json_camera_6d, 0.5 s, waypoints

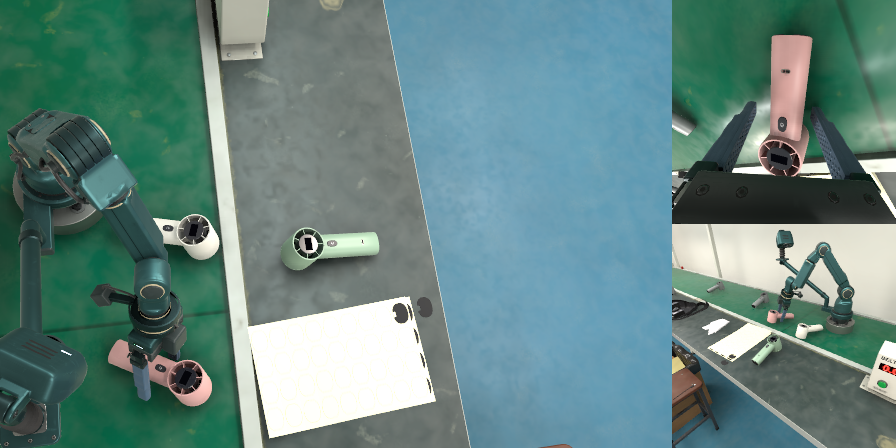R -269 226 1195, -13 66 74, 42 -64 65, 69. Camera 1260, 14 -33 -93
{"arm": {"position": [-0.269, 0.226, 1.195], "rotation": [-0.899, -0.392, 0.197, 0.419, -0.638, 0.646], "gripper": 0.069}}

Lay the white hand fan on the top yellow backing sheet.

{"arm": {"position": [-0.266, 0.215, 1.183], "rotation": [-0.899, -0.392, 0.197, 0.419, -0.638, 0.646], "gripper": 0.069}}
